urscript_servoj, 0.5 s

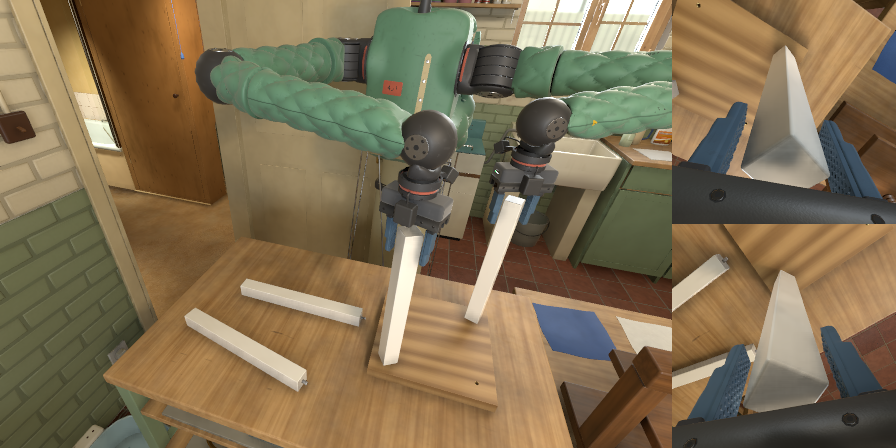R joints 91 11 -94 92 -90 86 -86, 739 179 342, -1 0 -100, 23 97 0, 60. L joints 112 76 -118 138 88 -82 85, 515 352 342, 0 0 -100, -42 91 0, 60. Torso joints 927. Camera 1242 252 700, -78 -34 -53, -41 91 3
servoj([1.5811, 0.1963, -1.6370, 1.6000, -1.5656, 1.5013, -1.5015]) # right
rq_move(116) # right
servoj([1.9490, 1.3216, -2.0579, 2.4029, 1.5374, -1.4244, 1.4917]) # left
rq_move(116) # left
set_torso([0.927])

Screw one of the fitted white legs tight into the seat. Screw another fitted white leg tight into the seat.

servoj([1.5852, 0.1953, -1.6438, 1.6012, -1.5666, 1.4979, -2.3588]) # right
rq_move(209) # right
servoj([1.9579, 1.3221, -2.0689, 2.4009, 1.5400, -1.4184, 2.3418]) # left
rq_move(209) # left
set_torso([0.928])
